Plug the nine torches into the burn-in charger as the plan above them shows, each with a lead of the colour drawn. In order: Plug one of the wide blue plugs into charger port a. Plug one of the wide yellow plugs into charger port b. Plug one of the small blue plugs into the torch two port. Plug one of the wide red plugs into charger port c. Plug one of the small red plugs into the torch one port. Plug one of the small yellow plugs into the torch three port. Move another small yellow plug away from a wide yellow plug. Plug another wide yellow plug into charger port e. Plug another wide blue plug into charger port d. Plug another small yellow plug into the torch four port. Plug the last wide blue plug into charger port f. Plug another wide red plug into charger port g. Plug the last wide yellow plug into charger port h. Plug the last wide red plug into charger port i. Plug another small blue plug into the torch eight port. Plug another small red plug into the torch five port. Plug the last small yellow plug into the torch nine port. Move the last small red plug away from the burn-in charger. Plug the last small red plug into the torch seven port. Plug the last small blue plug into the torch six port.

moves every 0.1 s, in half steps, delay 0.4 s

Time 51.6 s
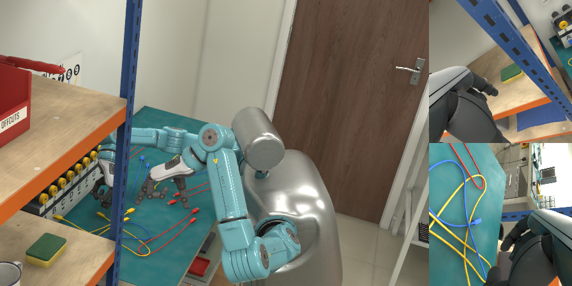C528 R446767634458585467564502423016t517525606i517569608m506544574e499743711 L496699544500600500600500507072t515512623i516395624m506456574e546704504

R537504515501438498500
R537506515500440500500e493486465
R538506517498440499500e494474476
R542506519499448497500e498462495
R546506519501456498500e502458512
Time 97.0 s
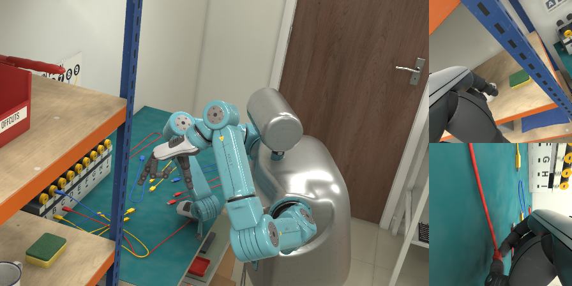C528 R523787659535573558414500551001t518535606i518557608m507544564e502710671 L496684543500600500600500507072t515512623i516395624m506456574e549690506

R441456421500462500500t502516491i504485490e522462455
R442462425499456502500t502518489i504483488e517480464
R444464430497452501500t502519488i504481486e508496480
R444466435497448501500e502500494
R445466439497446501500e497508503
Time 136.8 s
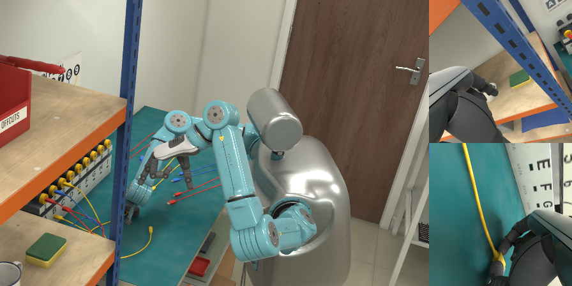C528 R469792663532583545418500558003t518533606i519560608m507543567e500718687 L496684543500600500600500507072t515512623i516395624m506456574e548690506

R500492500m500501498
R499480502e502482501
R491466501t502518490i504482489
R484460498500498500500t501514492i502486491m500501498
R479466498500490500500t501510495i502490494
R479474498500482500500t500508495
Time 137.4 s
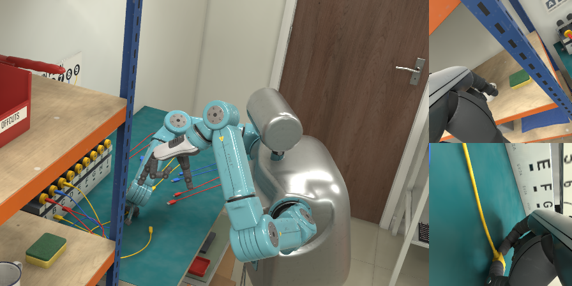C528 R469791663532583545418500558003t518533606i519560608m507544564e500717687 L496684543500600500600500507072t515512623i516395624m506456574e548690506

R481478499500472500500t501508496
R482478497500462500500m500500501
R481480499499450502500
R482482497497442501500e511466543
R484482498498438499500t501511494i502489494e514464546
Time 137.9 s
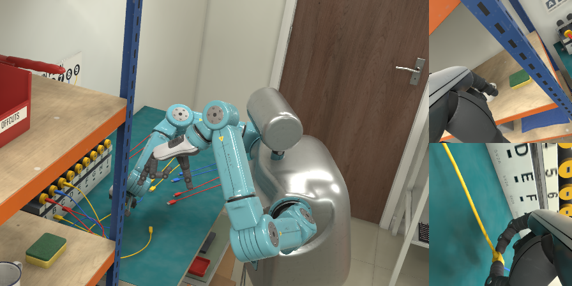C528 R465783663529583547415500552004t517533606i521559608m507545562e501712688 L496684543500600500600500507072t515512623i516395624m506456574e549690506

R484482498500434500500t502513493i503487492e517468554
R483484500500434500500t502515492i503485491e520474562
R484486502498434499500t502517490i503484489e525480568
R484486502498434499500t502518489i500482488
R482486502498434499500t502519488i502482487
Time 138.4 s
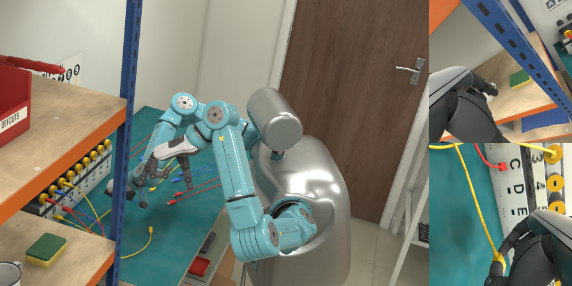C528 R459777663505584555400500508004t518533607i518559608m507545562e503704697 L496684543500600500600500507072t515512623i516395624m506456574e549690506

R481488503498434499500
R481486505498434499500e536516577
R479486504498436499500e534514565
R476488506498438499500e529514550
R474488505498446499500e521510534
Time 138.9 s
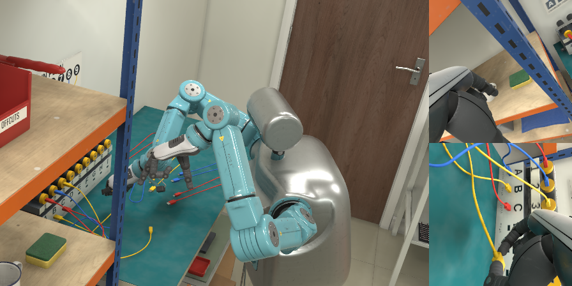C528 R454773662472584547414501449004t518533607i519559608m507545563e510699714 L496684543500600500600500507072t515512623i516395624m506456574e549690506

R472488506500454500500e512510520
R470490505500466500500e503508508
R470492505500478500500e497512501
R463494507500488500500e492508493
R458498509
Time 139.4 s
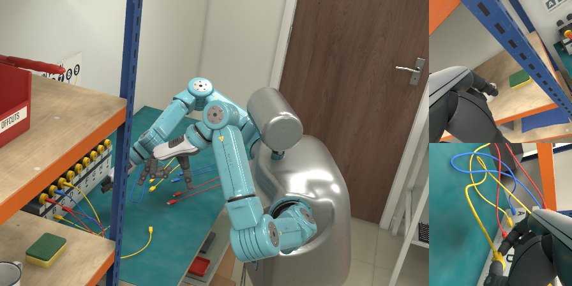C528 R447770663452584524455501411004t518533607i519559608m507545563e517702729 L496684543500600500600500507072t515512623i516395624m506456574e549690506

R464504509t501518490i503483489
R473506509t501517490
R487504506t501513493i502487492m500500499
R495500502t500509495i501491494
hold
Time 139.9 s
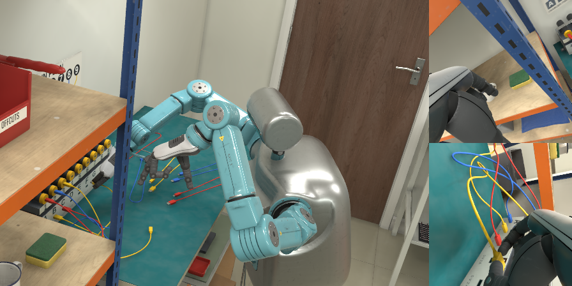C528 R439768664449584515472500404004t518533607i519559608m507545563e516705728 L496684543500600500600500507072t515512623i516395624m506456574e549690506

Ri502491495
hold
R500506500
R500514500
R502524501500498500500
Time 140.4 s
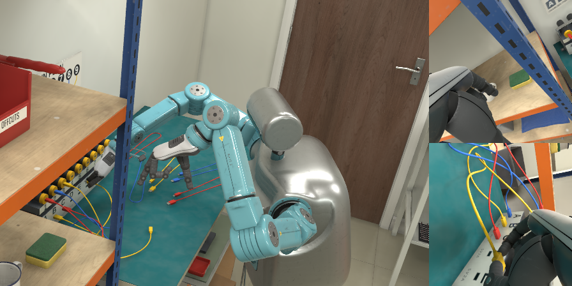C528 R434769665449584515472500404004t518533607i518559608m507545562e515706727 L496684543500600500600500507072t515512623i516395624m506456574e549690506

R502532501503498499500
R500538500503496497500
R500540500503496497500
R497536501
R493528501501498498500
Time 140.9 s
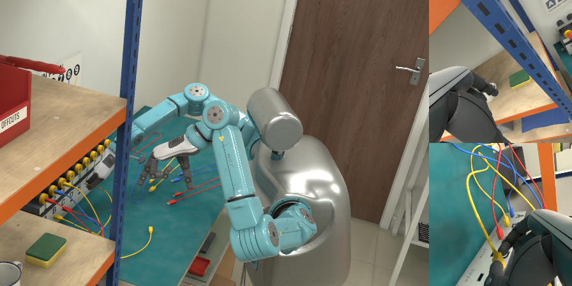C528 R434772665449584515473500404004t518533606i519560608m507545562e515708727 L496684543500600500600500507072t515512623i516395624m506456574e549690506

R485518505501498498500
R480512507e490510487
R480506507
R483500506
R490500504
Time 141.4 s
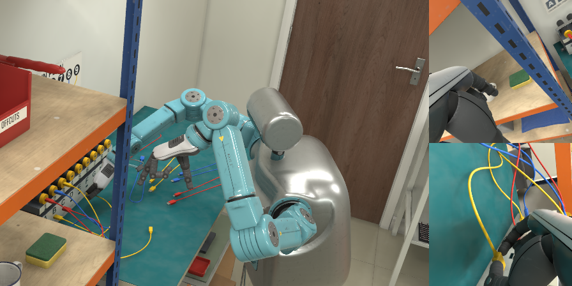C528 R434781666450585516475503403004t518533606i519560608m507545562e513712725 L496684543500600500600500507072t515512623i516395624m506456574e549690506

hold
hold
hold
hold
hold
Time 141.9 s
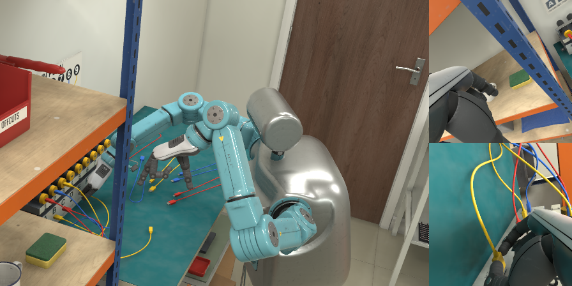C528 R430783667450585515476504403004t518533606i519559608m507545562e511715723 L496684543500600500600500507072t515512623i516395624m506456574e549690506

hold
R498500499507500499500
R498500499512500496500
R498500499510500497500i502490494m500500501
Rt501511495i502488493
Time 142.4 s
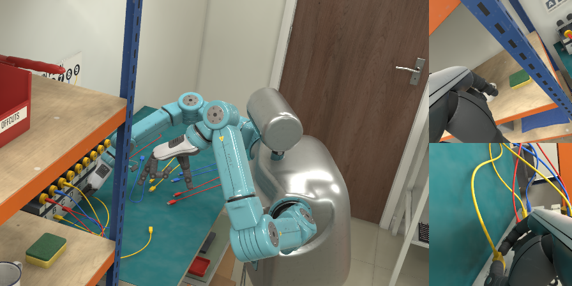C528 R429783667450585516476504403004t518533606i519559608m507545562e511715723 L496684543500600500600500507072t515512623i516395624m506456574e549690506

Rt501513493i502486491
R497500501t501515492i502484490
Ri502485490
R496502500t501510495i498489493m500500499
R492502503t501509496i499490494
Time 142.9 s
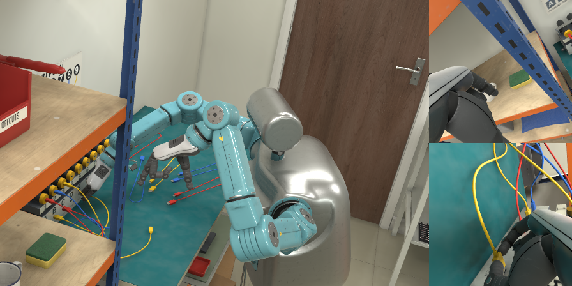C528 R429783667451585521476510403004t518533606i519559608m507545562e510713721 L496684543500600500600500507072t515512623i516395624m506456574e549690506

R491502507t501511495i502487493
R491502505t501513493i503486491m500500501
R491500505t501515492i504484490
Rt501517491i504483489
Rt500519489i504481488
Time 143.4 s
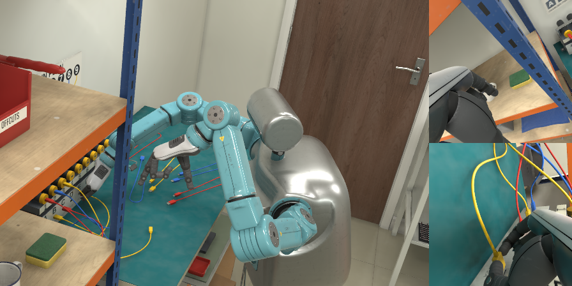C528 R429783667451585521476510403004t519533606i518560608m507545562e510714721 L496684543500600500600500507072t515512623i516395624m506456574e549690506

hold
hold
R491500507496502499500
R490500509492504499500
hold
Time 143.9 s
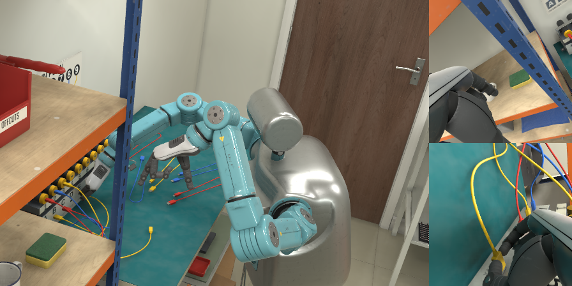C528 R428783667452585520476510403004t519533606i518559607m507545563e510714720 L496684543500600500600500507072t515512623i516395624m506456574e549690506

hold
R490502509499502502500
R488502508
R488502508497502501500
hold
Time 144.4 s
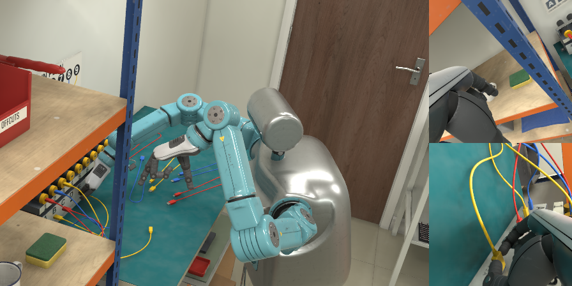C528 R428782667452586518475507403004t520533606i519560607m507545563e510715721 L496684543499600500600500507072t515512623i516395624m506456574e549690506

R488502508499502502500
hold
R490502509
hold
hold
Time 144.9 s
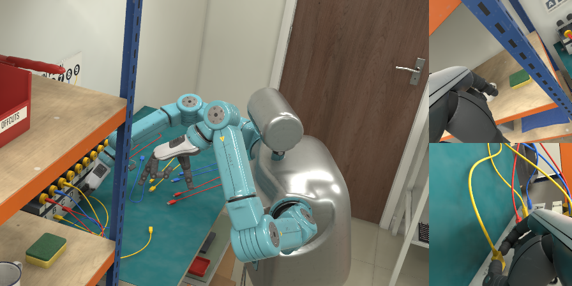C528 R428783667452586517475505403004t520533606i519559607m507545563e510716721 L496684543499600500600501507072t515512623i516395624m506456574e549690506

R491502507
R488502508
hold
hold
R495502507
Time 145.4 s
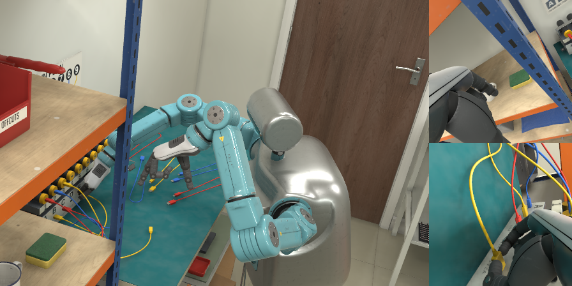C528 R427783667451586517474505403004t519533606i519559607m507545563e510716721 L496684543500600500600500507072t515512623i516395624m506456574e549690506

R502502505t499515492i503485491
Rt500505498i501494498
Rt500499500i501500500
Rt500498500i500501500
R500502504t501497500i500502500
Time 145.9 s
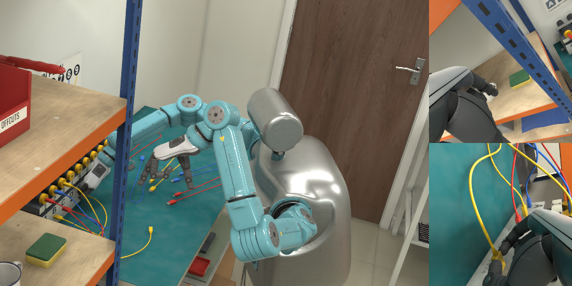C528 R427783667452586517474505403004t520533606i519559607m507545563e510716721 L496684543499600500600500507072t515512623i516395624m506456574e549690506

Rt500497500i499502500
Rt500496500i500505499m500499502
Rt498497500i499505499m500499505
R500500500i499505499m500498507
Ri499502500m500499507
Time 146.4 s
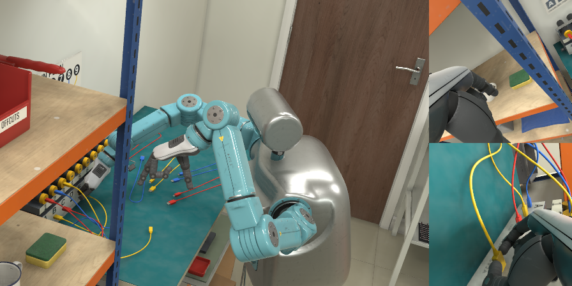C528 R427783668451586518474505404007t519531606i518561608m507545563e510716722 L496684543500600500600500507072t515512623i516395624m506456574e549690506

R501498498i500500501m500500506
R508490497i500499501m499500504
R515482495
R530476490m500500502e511466511
R541472488
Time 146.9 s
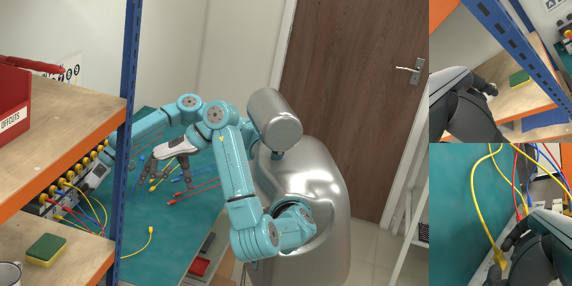C528 R427783668452586518474505404013t518527606i517568607m507543570e510716722 L496684543500600500600500507072t515512623i516395624m506456574e549690506

R545476496
R544486513t499498500i500502500
R545492537501506498500e536498549
R546494557500512500500
R548496573499522502500
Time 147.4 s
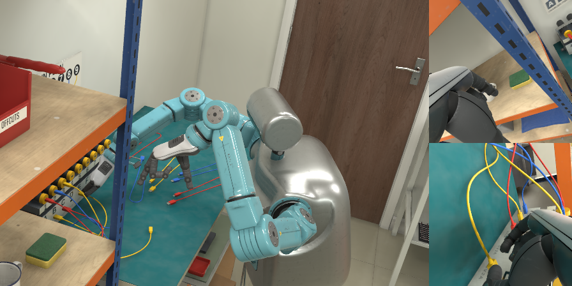C528 R432779667451586518474505404013t518527606i517567608m506543574e512710724 L496684543500600500600500507072t515512623i516395624m506456574e549690506

R546498583499530502500
R546498585500538500500
R542500584500544500500
R537500579499548502500
R534500576499548502500
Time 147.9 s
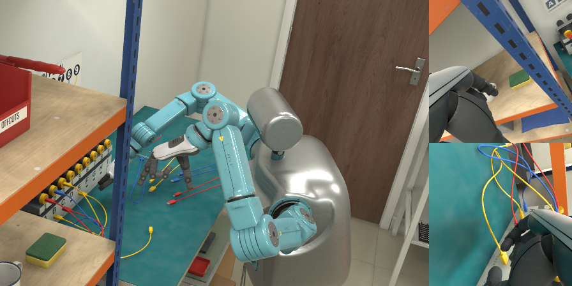C528 R445775678452585522465505406016t517525606i517569608m507543574e523708737 L496684543500600500600500507072t515512623i516395624m506456574e549690506

R533500574501550503500
R533502574501550503500
R532502575501550503500
R530502576501550503500
R529504578501550503500
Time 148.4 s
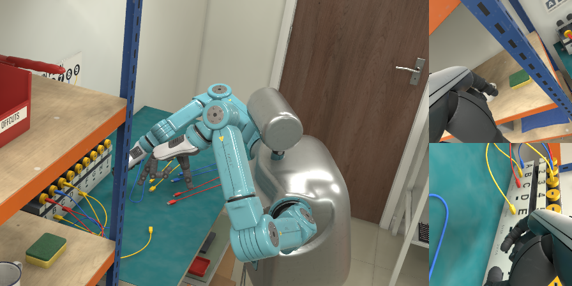C528 R456775700463585538432503427016t517525606i517569608m507543574e538713750 L496684543500600500600500507072t515512623i516395624m506456574e549690506

R528504582501548503500
R527506588504546501500
R524510591504542501500
R517516593502534501500
R509518592502526501500
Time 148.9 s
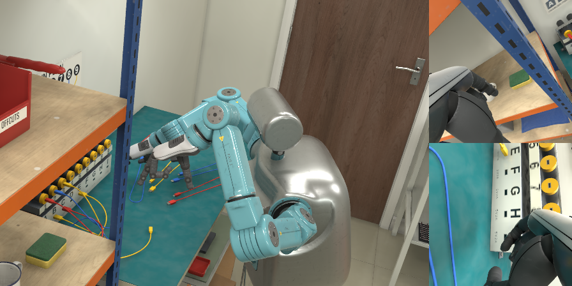C528 R466775721482584551406501465016t517525606i517569608m507543574e548717755 L496684543500600500600500507072t515512623i516395624m506456574e549690506

R500520582502516501500
R493522566500508500500
R490518546
R494512530
R497506514502500501500
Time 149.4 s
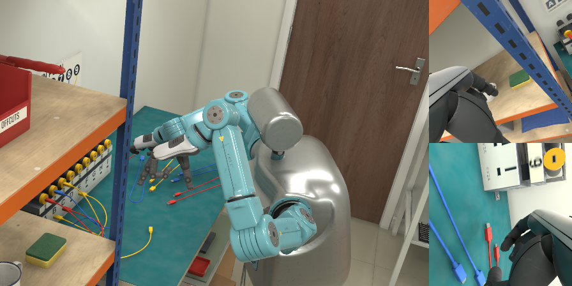C528 R471778743498583555400500497016t517525606i517569608m507543574e556721758 L496684543500600500600500507072t515512623i516395624m506456574e549690506

R499502504
hold
hold
R501510498
R501522498
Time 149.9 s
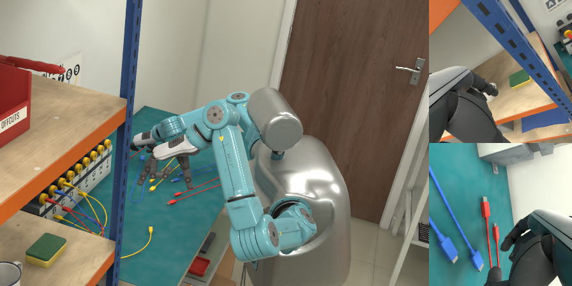C528 R470782757501583556400500503016t517525606i517569608m507543574e558722758 L496684543500600500600500507072t515512623i516395624m506456574e549690506

R501534498
R500538500498500499500
R500532500
R500522500
R500512500
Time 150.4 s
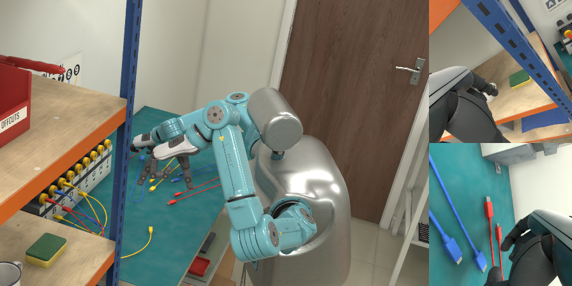C528 R470785756501583556400500503016t517525606i517569608m507543574e557722758 L496684543500600500600500507072t515512623i516395624m506456574e549690506

hold
hold
Rt500503500i500497500
Rt501505500i501495500
hold
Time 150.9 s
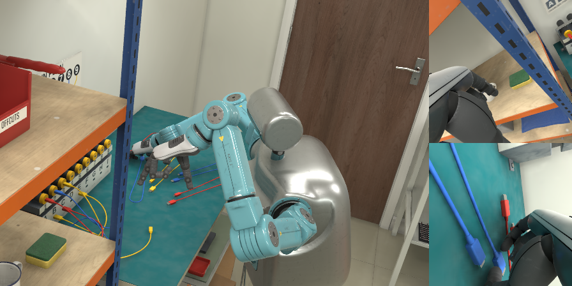C528 R470792756502583555400500503016t517525606i517569608m507543574e555723757 L496684543500600500600500507072t515512623i516395624m506456574e549690506

Ri501495500
Ri500495500
Rt500501500i500495500
Rt500502500i500495500
Rt500503500i501495500
Rt500502499i500497499
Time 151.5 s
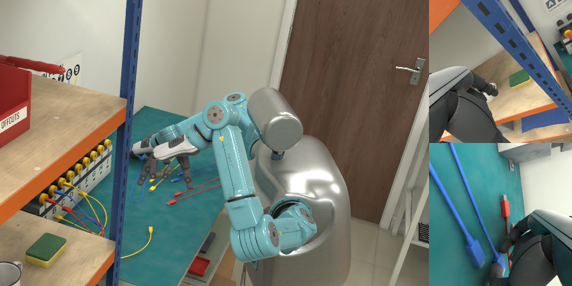C528 R470792756502583555400500503008t518530606i518563608m507543574e555723757 L496684543500600500600500507072t515512623i516395624m506456574e549690506

Rt501510495i502491495m500500497
Rt502517491i503485490
Rt502514493i503487492m500500497
Rt501514492i502486491m500500497
Rt501516491i502484490m500500497
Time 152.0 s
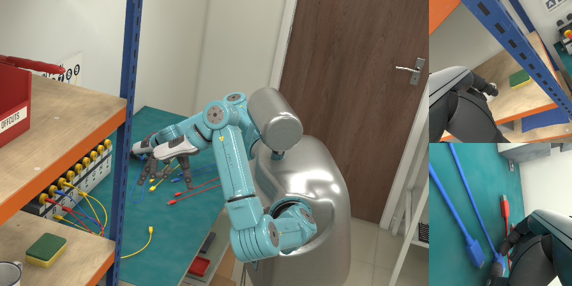C528 R470792756502583555400500503005t518531606i518559608m507543574e555723757 L496684543500600500600500507072t515512623i516395624m506456574e549690506

R501504498t502518490i502483488m500500497
Rm500500497
Rm500500497
Rt502516491i503484490m500500497
Rt502518489i504482488m500500497
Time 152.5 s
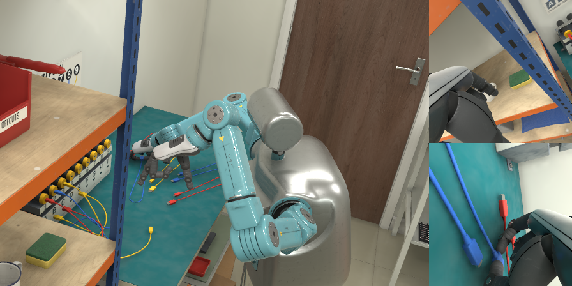C528 R470791756501583555400500503003t518533606i522559608m507543569e555723757 L496684543500600500600500507072t515512623i516395624m506456574e549690506

Rm500500497
Rm500501498
hold
R500496500
R500486500
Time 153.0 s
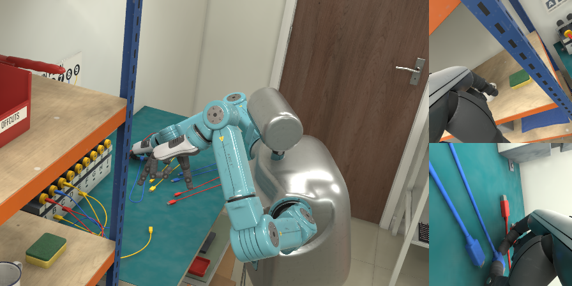C528 R470791756502583555400500503004t518533606i519559608m507544565e555723757 L496684543500600500600500507072t515512623i516395624m506456574e549690506

R500466500t502516490i503484489m500501499
R502448494t501512492i502487492m500501498
R503430488500498500500t501508495i502491495
R503412482500494500500t500507496i501492496
R508400475500488500500
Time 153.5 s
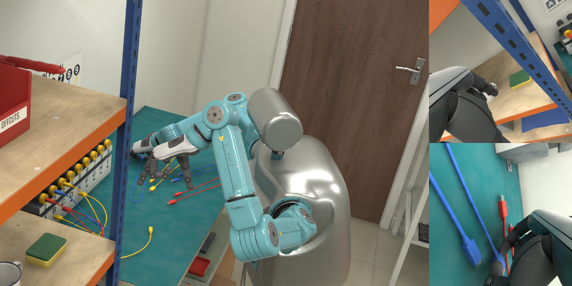C528 R470790756502583555400500503004t518533607i518559608m507544563e555723758 L496684543500600500600500507072t515512623i516395624m506456574e549690506

R510396470500484500500t500509495i501490494m500500501
R511404468501482498500t501511494i503488493
R510422465501480498500t501513492i503486491
R510446459500480500500t501515491i503485490
R507472451500482500500t501517490i501483489
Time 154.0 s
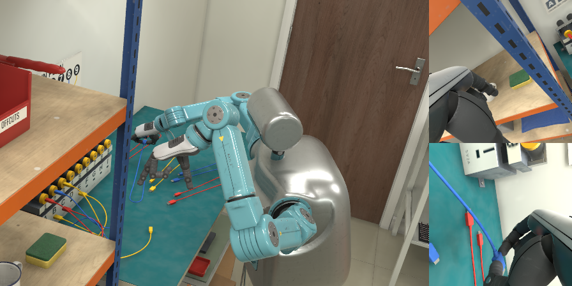C528 R471768752498583555400500496005t519533606i518559608m507545561e561721759 L496684543500600500600500507072t515512623i516395624m506456574e549690506

R500490440500480500500t501513492i501486491
R490498427498476499500t500509495i500490494m500500499
R482500415498470499500t500506496i500492495
R476500404498462499500e456482491
R471500400500458500500m500500501e453478488
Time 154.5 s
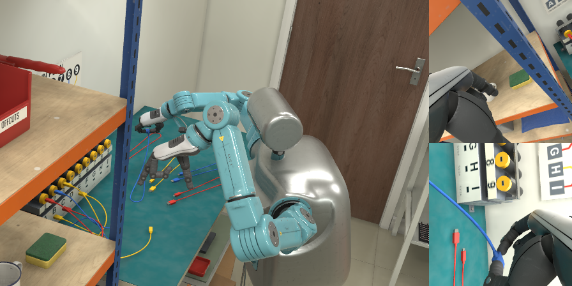C528 R473752740488583554402500479004t518533606i520559608m507545562e563720759 L496684543500600500600500507072t515512623i516395624m506456574e549690506

R471498400500458500500t501508496i502491495e452476485
R471500400498458499500t501510495i502489494
R468500401498458499500t501508496i502491495
R468500401498458499500t500510495i502489494
R467500399498458499500t501512493i503487492
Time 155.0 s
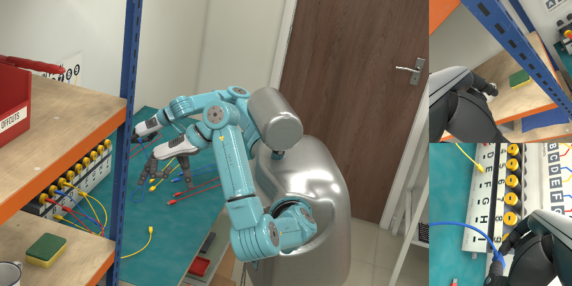C528 R467752716472583548414500449005t518533606i518560608m507545562e554716757 L496684543500600500600500507072t515512623i516395624m506456574e549690506

R465500398498458499500t501514492i503485491
R466500396498460499500t501512493i502487492e438480456
R462504395500464500500t501513493i500486491e433478445
R459506393500466500500t501515491i502484489
R454514400498470499500t502517490i502482488
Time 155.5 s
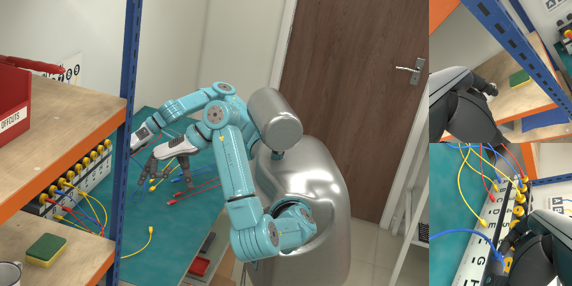C528 R458752689457584533439501420004t519533606i521559608m507545563e539711750 L496684543500600500600500507072t515512623i516395624m506456574e549690506

R448522408497478501500
R445530427499484502500
R445540450500490500500t501518489
R447546477500494500500
R453548499e481524473
